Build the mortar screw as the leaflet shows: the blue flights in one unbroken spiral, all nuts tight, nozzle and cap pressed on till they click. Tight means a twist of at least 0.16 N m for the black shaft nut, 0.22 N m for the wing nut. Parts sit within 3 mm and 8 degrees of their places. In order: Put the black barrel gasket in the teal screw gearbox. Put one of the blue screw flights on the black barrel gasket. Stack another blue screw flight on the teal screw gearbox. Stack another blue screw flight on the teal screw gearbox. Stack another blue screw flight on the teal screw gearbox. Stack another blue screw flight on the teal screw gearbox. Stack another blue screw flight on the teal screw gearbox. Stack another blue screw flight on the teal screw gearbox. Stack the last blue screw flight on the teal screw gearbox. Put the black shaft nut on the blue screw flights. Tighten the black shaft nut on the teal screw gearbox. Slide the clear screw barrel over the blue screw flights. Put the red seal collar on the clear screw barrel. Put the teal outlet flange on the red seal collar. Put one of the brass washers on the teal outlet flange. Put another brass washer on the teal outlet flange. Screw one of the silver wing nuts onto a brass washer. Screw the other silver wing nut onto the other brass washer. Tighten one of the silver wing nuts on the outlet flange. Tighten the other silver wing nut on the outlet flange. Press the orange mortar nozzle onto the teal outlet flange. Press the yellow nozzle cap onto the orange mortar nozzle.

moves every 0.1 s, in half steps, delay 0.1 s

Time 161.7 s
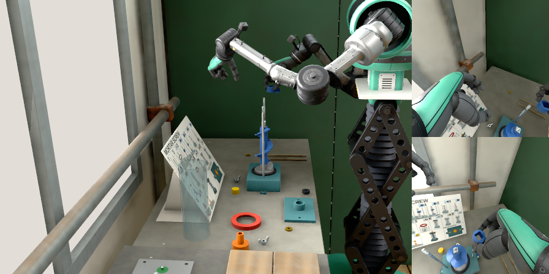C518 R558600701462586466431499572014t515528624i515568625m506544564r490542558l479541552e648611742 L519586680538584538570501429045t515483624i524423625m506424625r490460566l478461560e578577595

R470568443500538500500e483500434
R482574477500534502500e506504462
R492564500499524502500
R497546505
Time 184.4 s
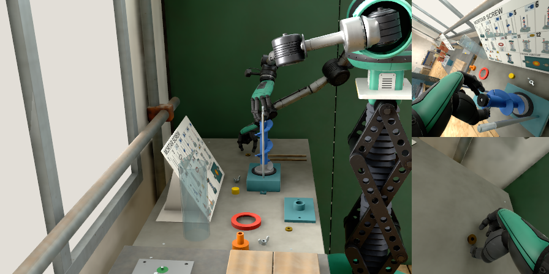C518 R537688767498600500412498547026t515518624i515575625m506543574r490540566l479539559e636602761 L550628688521597490541501591036t515479624i524428625m506428626r490460566l478461559e566555638

L499496496500410500500t500495500i500504500m500506500e501480522
L500496498500436500500i500504500e501492506
L500498500500466498500t500496500i500504500m500506500
L500498500500488498500t500501500i500504500m500506500
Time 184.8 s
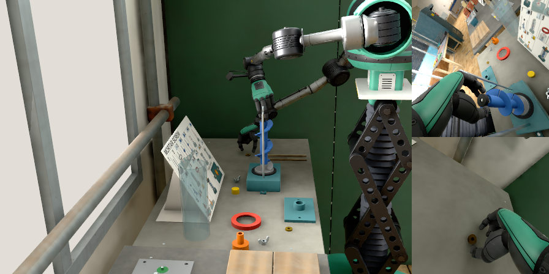C518 R537688767498600500412498547026t515518624i515575625m506543574r490540566l479539559e636602761 L550628688522597500495501600027t515475624i524432625m506433626r490459566l478461559e566552640

Lt500501500i500504500m500506500
Li500504500m500501499
L500500500502506500500i500505500
L499500502502526501500t500497500i500501500m500503499
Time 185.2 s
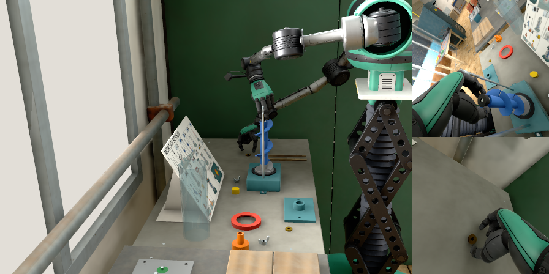C518 R537688767498600500412498547026t515518624i515575625m506543574r490540566l479539559e636602761 L550628688524597500494501600025t515476625i524436626m506435626r490459566l478461559e566552641

L499500504500554502500t500492498i499502499m500507498r500500499l501500499e499478502
L501500506500586500500t501488497i499504498m500508498r500500497l501500497
L501498506500610500500t500488497i499506498m500508497
L503498505500620500500t500488497i499507498m500509497r500500497e492450481
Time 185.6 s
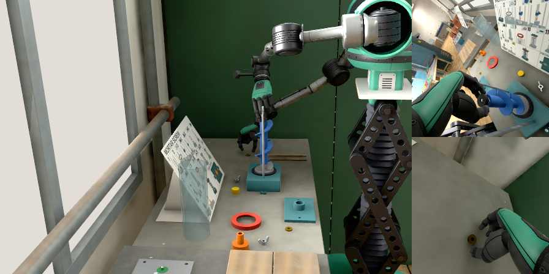C518 R537688767498600500412498547026t515518624i515575625m506543574r490540566l479539559e636602761 L550628688522597491537500593022t516473624i524435625m506437626r490460564l479461557e566549641

L503498505500624502500t500487497r500500497l501500498
L505500503500624500500i499507498l501499498e490466449
L505500503500622500500r500500497l500500498e490490422
L505498503500622500500r500500497l500500498
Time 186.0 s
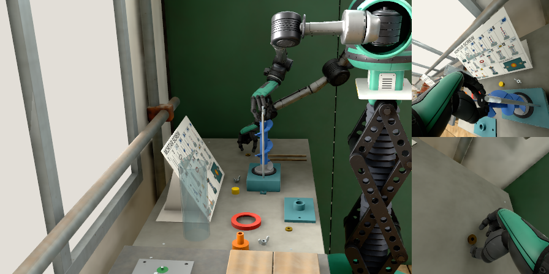C518 R537688767498600500412498547026t515518624i515575625m506543574r490540566l479539559e636602761 L550628688508597478595499530022t516473624i524436625m506437626r490460561l480460555e564540634

L506498501502622500500
L506498499502622500500r500499497l500499498
L506498499502622500500
L505500497502624500500e522494392
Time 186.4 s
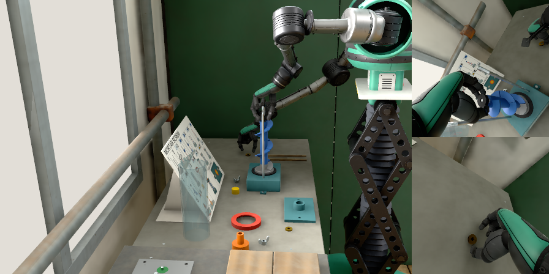C518 R537688767498600500412498547026t515518624i515575625m506543574r490540566l479539559e636602761 L550628688489597480585499447022t516474624i524436625m506438626r490459558l479460552e563535616

L505500495502618500500e525496404
L503498495502596500500t499486496m500508496r499499499l500499499e520492436
L501498496502570500500t499491498i499505499m500506498e513490466
L501498498502542500500t500498499i500501499m500502499r500500499l501500500
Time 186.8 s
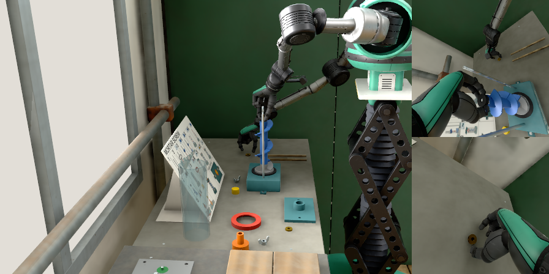C518 R537688767498600500412499547026t515518624i515575625m506543574r490540566l479539559e636602761 L551628688479597493524499403022t515473624i524436625m506437626r490458557l478459551e567533598

Lt500501500i500499500m499500500r501501501l500501501e504502489
L500500500500482498500t500502500i500499500m500499500
L500500502500448498500t500502500i500498500m500498500
L499500502500414500500t500502500i500497500m500498500
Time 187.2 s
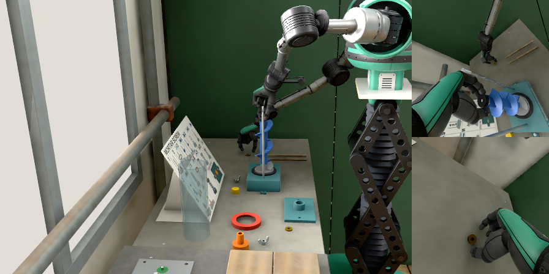C518 R537688767498600500412498547026t515518624i515575625m506543574r490540566l479539559e636601761 L551628688479598495521499402026t515476624i524435625m506436626r491459557l478460552e568534595

L497500503500388500500t500505500i500494500m500492499r500500501l501500501e485564542
L495500505500376500500t500503500m500491498r499501502l500500503
L493498506499374502500t500501500r499499505l500501503
L495498503499374502500i500498500m501498500r499500504e485546604
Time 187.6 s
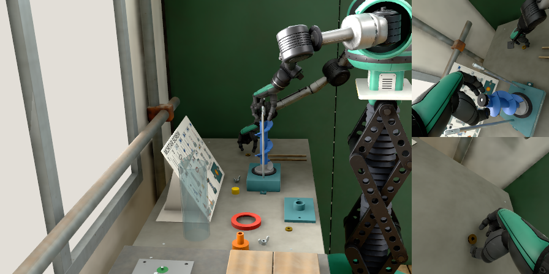C518 R537688767498600500412498547026t515518624i515575625m506543574r490540566l479539559e636602761 L551628688489598481583498444036t515479624i524429625m506427625r490460559l478460554e566547602

L496498501499376502500i500499500r500500503l501502503e492536607
L496498499498376500500m500502500r500500502l501501503e500536598
L498502499498376499500r500500502e503518594
L498500499498376500500m500501500r500500502e504500589
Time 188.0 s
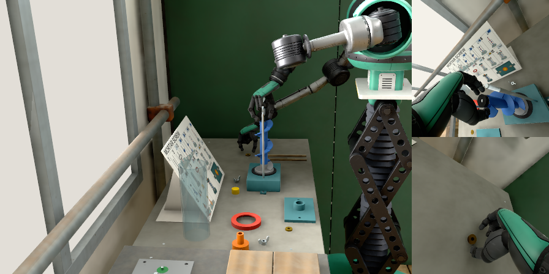C518 R537688767498600500412498547026t515518624i515575625m506543574r490540566l479539559e636602761 L550628688507597479596499527036t515479624i524428625m506427625r490459563l479462557e564556621

L495498497496376501500r500500502l500500501e503474585
L497498497496376501500e506474570
L497496497498374500500r500500501l500499501e507482550
L501496494498376500500e505492532
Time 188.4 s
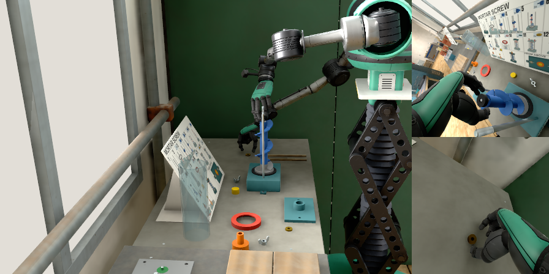C518 R537688767498600500412498547026t515518624i515575625m506543574r490540566l479539559e636602761 L550628688521597490542500591036t515479624i524428625m507428625r490459565l479462559e565553637

L501498494500384498500t500497500i500503500m500503500e500482518
L503498497500414498500t500495500i500505500m500505500e500444525
L501496498500442498500e505414538
L498494499498458500500t500496500i500505500m500505500e510418545
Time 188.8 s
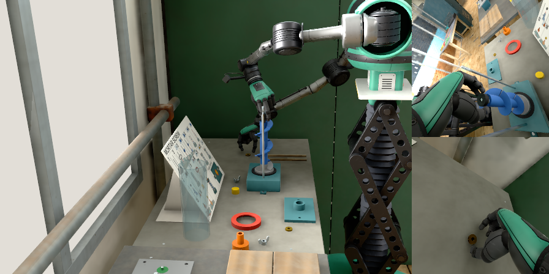C518 R537688767498600500412498547026t515518624i515575625m506543574r490540566l479539559e636602761 L551628688523597505473501596029t515475624i524431625m507431625r490459566l479461559e566548642

L496496499500472500500t500501500i500505500m500505500e512452532
L498496499500488500500m500505500
Lt500498500i500501500m500501500
Lt500492499i499503499m500503499r500500499l500500499
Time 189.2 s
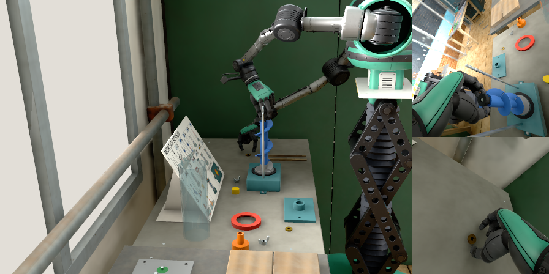C518 R537688767498600500412498547026t515518624i515575625m506543574r490540566l479539559e636601760 L550628688521597509458501591026t515476624i524435626m507435626r490459566l479461559e568537648

L498500500500502500500t501486497i499505498m499505497r500500497l500500497
L499500502500522500500t501485496i499506498m499506497l501500497e497508497
L500500502500548500500i499506498m499507497r500500497e499516494
L500500502500578500500i499508498m500508497r500500497l501499498e495524489
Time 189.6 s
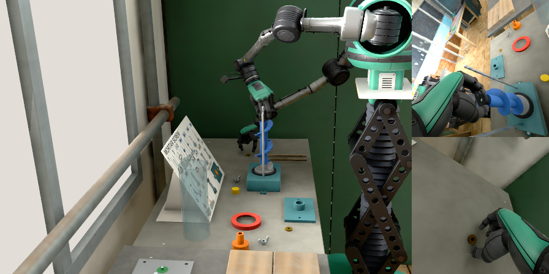C518 R537688767498600500412498547026t515518624i515575625m506543574r490540566l479539559e636601760 L550628688522597507467501594022t515472624i524435625m506435625r490460563l479461556e568537648

L500498502500604500500l501499498e494518481
L501498504500616502500r500500497l500500498
L501498506500620502500t500486497i499506499r500500497l500500498e494478483
L503498505500622502500e488486464
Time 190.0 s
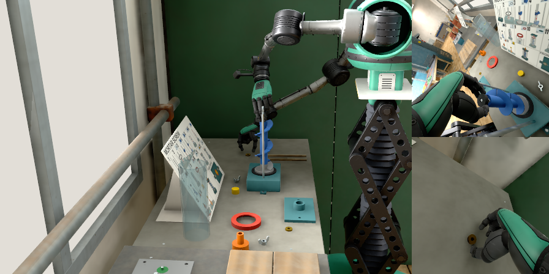C518 R537688767498600500412498547026t515518624i515575625m506543574r490540566l479539559e636602761 L550628688520597489548500588022t515473624i524436625m506436625r490460559l479460554e566538644

L503498503500620500500r500499497l500499498e486504440
Re503502503 L503500503500620500500e484512424
L502498501500620502500e488514411
L504496501502620501500
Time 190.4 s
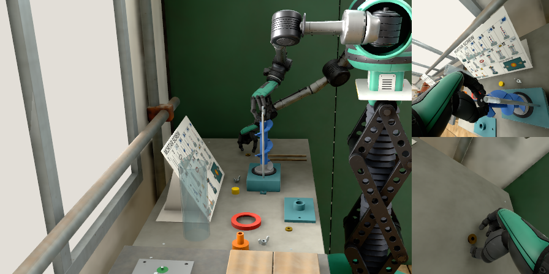C518 R537688767498600500412499547026t515518624i515575625m506543574r490540566l479539559e637602761 L550628688508597478595499531022t515473625i523436625m506436625r490459557l479459552e564539635

L504498499502620501500t500485496m500507498r499499499l500499499
L504498499500620502500e506458412
L503500497500620500500e512470403
L503500495500620500500e521498386
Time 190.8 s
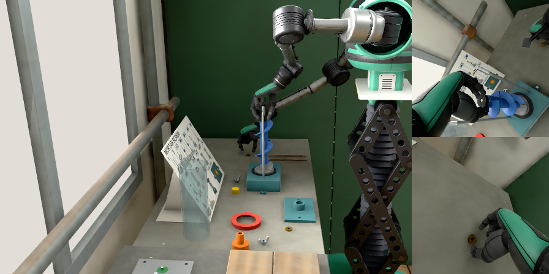C518 R537688767498600500412498547026t515518624i515575625m506543574r490540566l479539559e636602761 L551628688489597480586499448022t515473625i523437625m506436626r490458556l478458551e563535617

L503500493502618500500
L501500494502598500500e520488438
L499498496501574498500t500488497i499505499m500505498r500499500e513482468
L498500499501546498500t500496499i500502499m500503499e507490484
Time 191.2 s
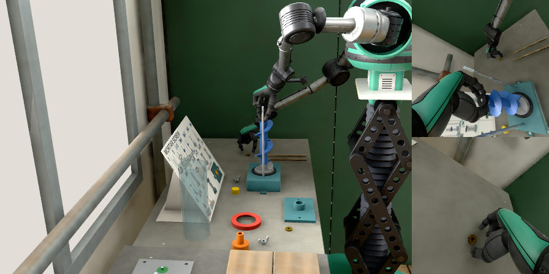C518 R537688767498600500412498547026t515518624i515575625m506543574r490540566l479539559e636602761 L551628688478597493527499404022t515472625i524436626m506436626r490458556l478458551e567532599

L498500500502522500500t500501500i500500499m500500499r500501500
L498500500500488500500t500501500i500499500m500499500r500501500e503532485
L498500500500456498500t499501500i500498500m500498500
L498500500500420498500t499501499i500497500m500497500e498568499
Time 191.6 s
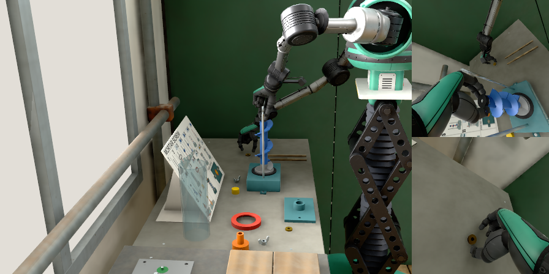C518 R537688767498600500412498547026t515518624i515575625m506543574r490540566l479539559e636601761 L551628688479598495520499402025t515475625i524435625m506435625r490458556l478458551e568533596

L497498503500394500500t500504500i500494500m500494500r500500501l500500501
L495498505500380502500i500493500m500493500r500500503l500502504e479556570
L495502505500376502500t500503500m500495500r500501503l500501503
L495500505499376502500i500498500m500498500r500501507l501502505e483546604
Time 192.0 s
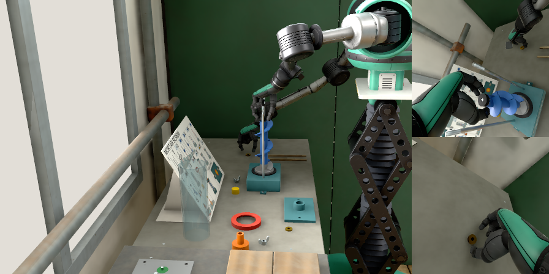C518 R537688767498600500412498547026t515518624i515575625m506543574r490540566l479539559e636601761 L550628688488598482581499441035t515478625i524428625m506428626r490459558l478459553e566546601

L497500503498376500500r500501505l501500503e490536607
L496498501498378500500m500501500r500500504l500500503
L498502499498378500500r500500502l500500502e503524594
L500502498498378499500r500500502e504502589
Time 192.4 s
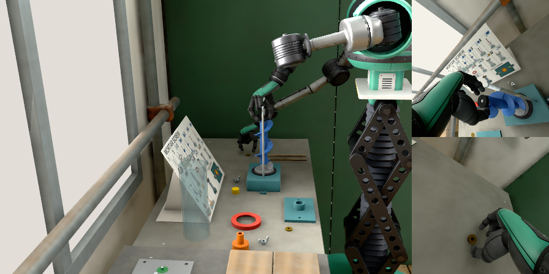C518 R537688767498600500412498547026t515518624i515575625m506543574r490540566l479539559e636602761 L550628688508597479594499534037t515479624i524427625m506428626r490460564l478460557e565556625

L498498499498378499500r500500502e504482581
L498498499498376499500l501500501e506478570
L497498497498376500500e506480554
L497498497498376500500e506488536
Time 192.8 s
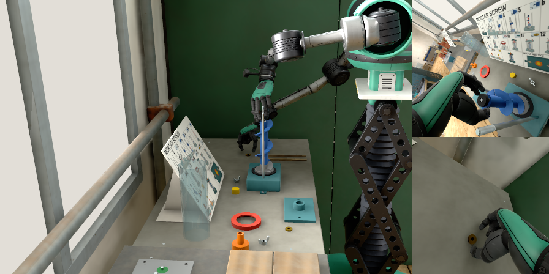C518 R537688767498600500412498547026t515518624i515575625m506543574r490540566l479539559e636602761 L550628688521597492535500594037t515479624i524427625m506428626r490460566l479460559e566553639

L499498496500382498500t500498500i500502500m500503500l500501501e503488520
L501500498500408498500t500495500i500505500m500506500e501452522
L501498498500438500500i500505500e503414538
L498496499500454500500t500496500i500505500m500506500e510408545
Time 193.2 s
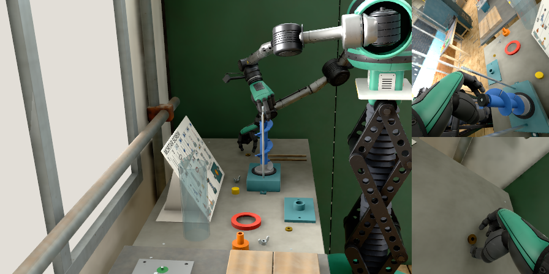C518 R537688767498600500412498547026t515518624i515575625m506543574r490540566l479539559e636602761 L551628688523597504474502597030t515476624i524430625m506432626r490460566l479461560e566549642

L496496499500470500500t500501500i500505500m500506500e514444534
Lt500501500i500505500m500506500
Lt500499500i500501500m500501499
L496498499502498501500t500494499i499502499m500502498r500500499l500500499
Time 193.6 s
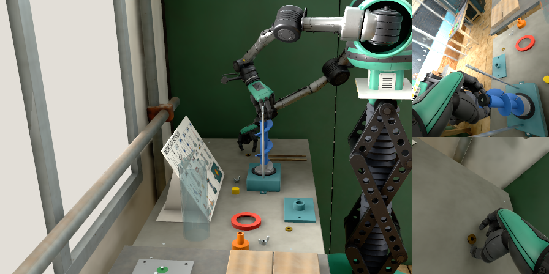C518 R537688767498600500412498547026t515518624i515575625m506543574r490540566l479539559e636601761 L551628688522597508458502591025t515476624i524435626m506437626r490460566l479461560e568537648

Lt501489498i499504499m500504498r500500497l501499498
Lt502485496i499507498m500507497l501500497
L498498500500502500500r500500497l501499497
L498498500500520500500i499508498m500509497r500500497e499506502
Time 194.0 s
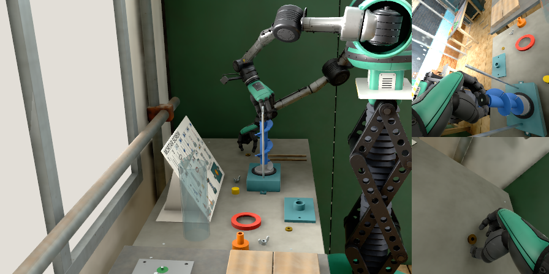C518 R537688767498600500412498547026t515518624i515575625m506543574r490540566l479539559e636601761 L551628688521597509458501591022t515473624i524435626m506437625r490460564l479461557e568537648

L496500501500544500500t501487497r500500497l501500498e500516498
L497500503500576500500t501489497m500508497r500500497l500500498e498522490
L497500505500602500500t501488497r500500497l500500498e494524483
L497498507500616502500t502486497l500500498
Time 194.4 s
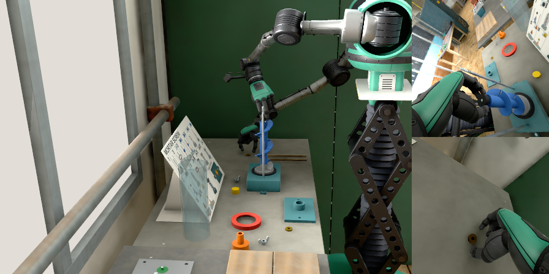C518 R537688767498600500412498547026t515518624i515575625m506543574r490540566l479539559e636602761 L550628688524597498505501600022t515473624i524435625m506437625r490460560l479460554e567540646

L499500506500620502500t501486497r500499497l500499498e494478483
L501498506500622502500l500499498e488482466
L501498506500622500500e486502442
L501498506502620500500e485512426
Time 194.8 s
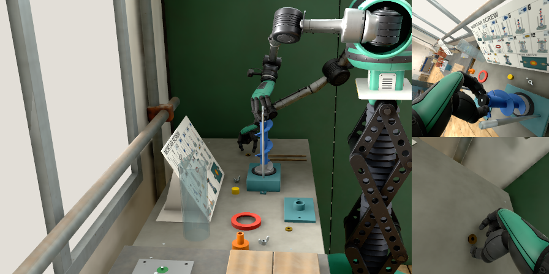C518 R537688767498600500412498547026t515518624i515575625m506543574r490540566l479539559e636602761 L550628688514597481579500561022t515473624i524435626m507437625r490459557l478459552e565538639

L503498505502620501500m499508497r500499499l500499499e487516409
L505498505502620501500
L505498503500620502500
L504498501500620502500t502486496r499498499e506458419
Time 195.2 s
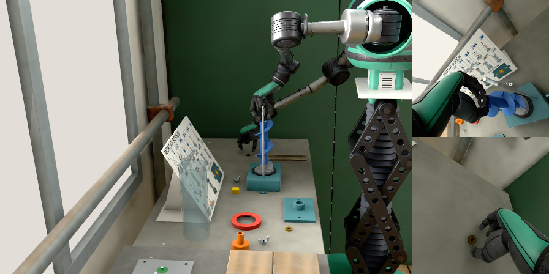C518 R537688767498600500412498547026t515518624i515575625m506543574r490540566l479539559e636601761 L550628688499597477600499491022t514473624i524436626m506438625r490458556l478458551e563539626

L506498501500620500500e512472401
L506498499500620500500e519498389
L505498497502618500500
L505498495502602500500e520486438
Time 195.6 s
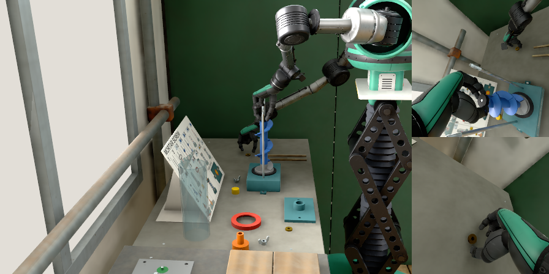C518 R537688767498600500412498547026t515518624i515575625m506543574r490540566l479539559e636601761 L550628688481597488550499413022t515473624i524435626m505438626r490457556l478458551e566533602

L503500497502578500500t501488497i499506498m500506497e514486462
L504500499501550498500t500495499i500503499m500503499e508492480
L502498500500526498500t500501500i500501500m500499500
L502500500500492500500t500502500i500499500m500499500e503526485
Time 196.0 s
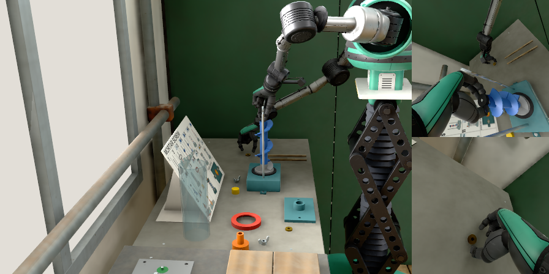C518 R537688767498600500412498547026t515518624i515575625m506543574r490540566l479539559e636601761 L551628688478598497513499401022t515474624i524435625m505437626r490457556l478458551e567531597

L500500502500458500500t500502500i500498500m500498500
L500500500500422500500t500502500i500497500m500498500
L497500503500396500500t500504500i500495500m500495500e488566529
L495498503500380500500t500504500i500495500m500492500r500501502l500501501
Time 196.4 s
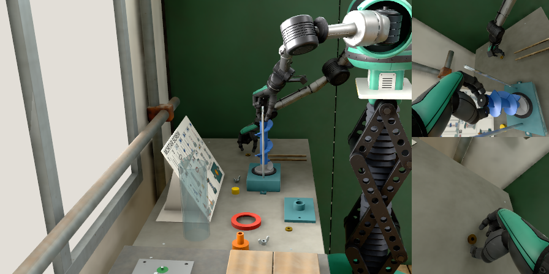C518 R537688767498600500412498547026t515518624i515575625m506543574r490540566l479539559e636601761 L551628688481598489546499411028t515476624i524432626m505434626r490457556l478458551e568540595

L495498505500376502500t500502500m501493499r500502506l501502505e478548591
L495498505499374502500m501496500r500502504l500502504
L495500503499374502500m501499500r500502506l501502504e488536609
L496500499498374500500r500501505l501501505
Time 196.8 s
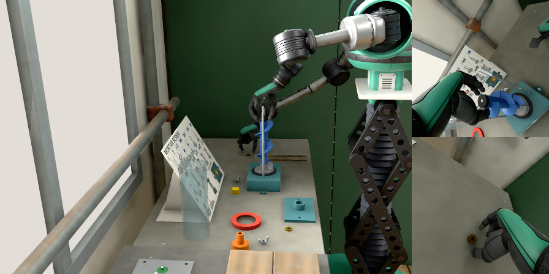C518 R537688767498600500412498547026t515518624i515575625m506543574r490540566l479539559e636602761 L550628688496598478597499478037t515479624i524428626m506427625r490459560l478460555e564551610

L496498499498376500500l501500504e504526596
L499500496498376499500e506510587
L497498497496376501500r500500501e505482583
L497500497496376501500r500500501e506480572
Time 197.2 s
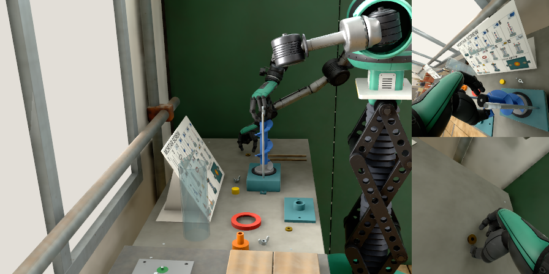C518 R537688767498600500412498547026t515518624i515575625m506543574r490540566l479539559e636601761 L550628688515597483580499560036t515479624i524428626m507427626r490460565l479461559e565556629

L497498497498376500500e507482556
L499496494498376500500e506488536
L501496494498378499500t500498500i500502500m500502500e503490522
L503498495498404499500t500495500i500506500m500506500e501458520
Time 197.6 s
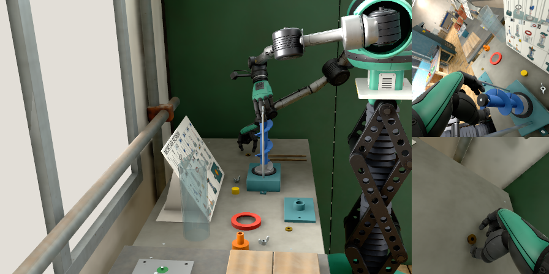C518 R537688767498600500412498547026t515518624i515575625m506543574r490540566l479539559e636601761 L550628688523597498506501600036t515479624i524428626m507427626r490460566l479461559e566552640

L503498497500434498500t500495500e502418536
L500496498500452500500t500495500i500506500m500506500e508408545
L496496499500468500500t500496500i500506500m500506500e510444535
L498496499498486500500t500501500i500506500m500506500
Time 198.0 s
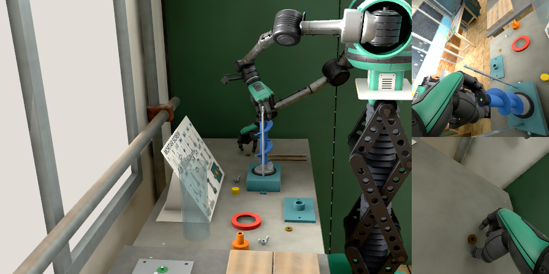C518 R537688767498600500412498547026t515518624i515575625m506543574r490540566l479539559e636602761 L550628688521597508461501592025t515474625i524434626m507434626r490460566l479461559e567540646

Lt500499499i499503499m500502499
L498500499500500500500t501493498i499505498m500503498r500500499
L498498500t502486497i499506498m499504498r500500497l500500497
L498498500500516500500t502485497m499505498l501500497
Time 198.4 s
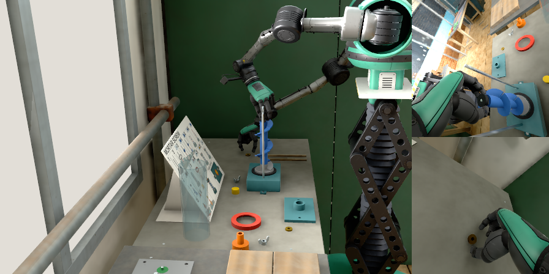C518 R537688767498600500412498547026t515518624i515575625m506543574r490540566l479539559e636601760 L550628688521597509458501591023t514474624i524436626m507436625r490460565l479461559e568537648

L499498502500540500500t502485497i499507498m499506498r500500497e501510494
L499498502500574500500t502487497r500500497l501499498e495524489
L499498502500600500500t501491498m500505498l500500498e493526477
L499498504500616502500t501489497r500500497l500500498
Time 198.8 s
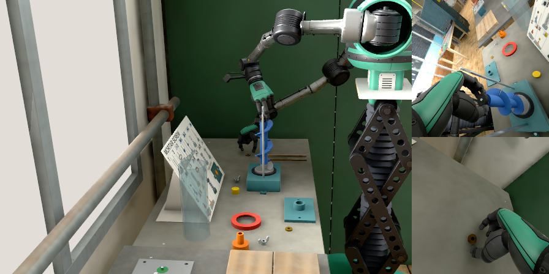C518 R537688767498600500412499547026t515518624i515575625m506543574r490540566l479539559e636602761 L550628688524597501494501600021t515472624i524435626m506436626r490460562l479460556e567540647

L499498504500620502500t501487496i499508497m500505497r500499497l500500498
L501498504500620502500t501486496m500506497l500499498e488478468
L501498504500618500500r500499497l500499498e486502440
L503498503500618502500m500505498l500499498e484514424
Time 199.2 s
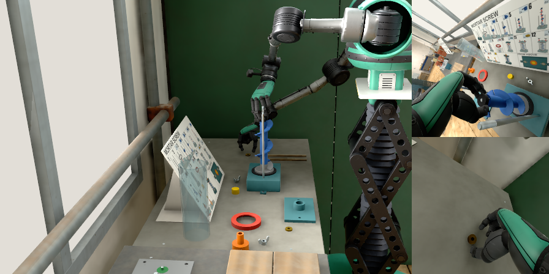C518 R537688767498600500412498547026t515518624i515575625m506543574r490540566l479539559e636601761 L550628688517597483571500571021t515472624i524436625m506437625r490459558l478460553e566537643

L503498503500620502500i498508498r500499498e486514415
L503496503502620501500
L502498501502620501500
L504496501500620502500
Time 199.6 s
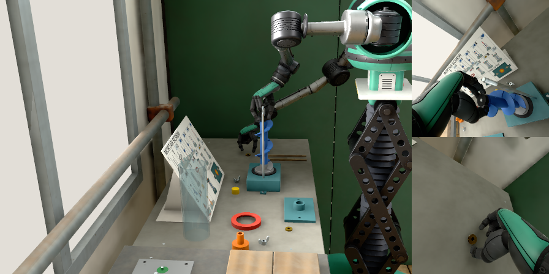C518 R537688767498600500412498547026t515518624i515575625m506543574r490540566l479539559e636602761 L550629688497597478598499483021t515473624i523436625m506437625r490458556l478459551e563537622

L504498499500620500500
L504498499500620500500e519494385
L503498497502620500500
L503498495502604500500e521486431
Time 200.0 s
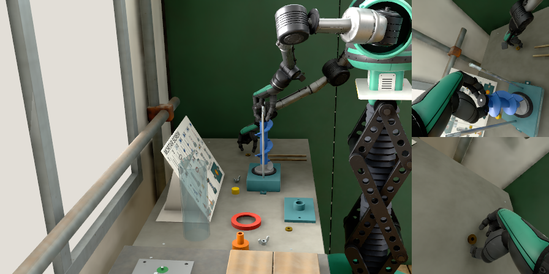C518 R537688767498600500412499547026t515518624i515575625m506543574r490540566l479539559e636602761 L551629688483597485560499420021t515473624i523436625m505437625r490458556l478459551e564534607

L501498498502580500500t500487496i499507498m501504498r500499499l500499500e514484462
L502498500502550500500t499495499i500504499m500502499r500499500e508490482
L500498500502528500500t500501500i500501500m499500500r500501500l500501500e503492495
L500498502500496500500t500501500i500499500m499499500r500501500l500501500e503524485
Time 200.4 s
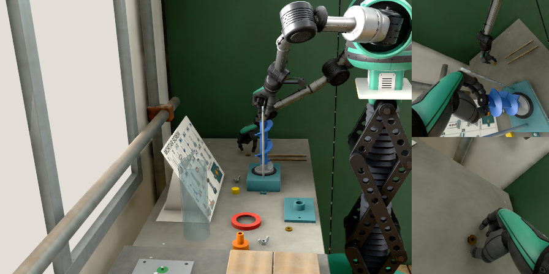C518 R537688767498600500412498547026t515518624i515575625m506543574r490540566l479539559e636601761 L551629688478598497514500401022t515473624i524435625m506436625r490457556l478458551e567531597

L500498502500464500500t500501500i500498500m500498500
L500502500500426498500t500501500i500497500m500497500
L499502502500398498500t501503500i500496500m500496500e490568527
L495500505500380500500t500504500i500494500m501494500r500501502l500500503
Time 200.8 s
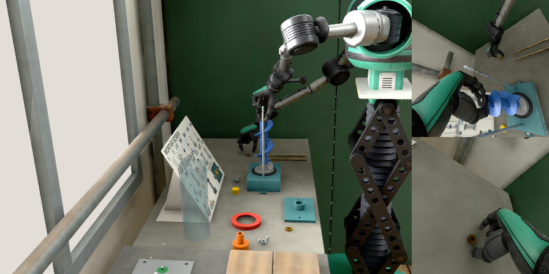C518 R537688767498600500412498547026t515518624i515575625m506543574r490540566l479539559e636601761 L551629688481598490545499411027t515476624i524433626m505434625r490459556l478459551e568540595

L496498507499376502500t500503500m501494500r500501506l501501503e477550587
L495498505499376502500t500501500m501496500r500501505l501501506
L497500503499376502500e488536607
L498500499498374500500r500499504l501501504e497536601
